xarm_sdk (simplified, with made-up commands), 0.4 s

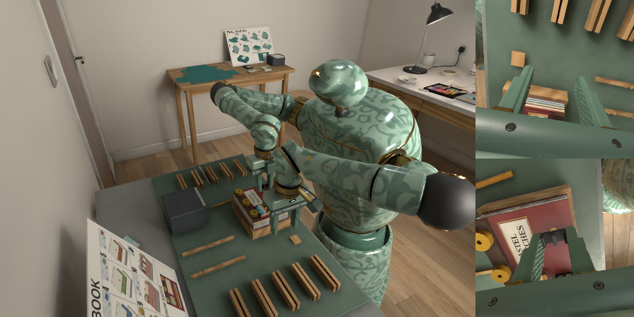R 418 -39 97, -1 0 -100, -100 0 1, 28. L 473 169 130, 0 -1 -100, 100 -1 0, 50. Base. Camera 799 627 699, -33 -77 -54, -91 41 -2
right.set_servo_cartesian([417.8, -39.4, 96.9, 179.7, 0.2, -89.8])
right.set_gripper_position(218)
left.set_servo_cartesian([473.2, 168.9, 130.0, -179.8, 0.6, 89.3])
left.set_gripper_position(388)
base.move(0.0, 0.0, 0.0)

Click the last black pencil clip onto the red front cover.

right.set_servo_cartesian([414.8, -40.3, 93.6, 179.5, 0.1, -89.5])
right.set_gripper_position(7)
left.set_servo_cartesian([473.4, 169.1, 129.8, -179.8, 0.6, 89.3])
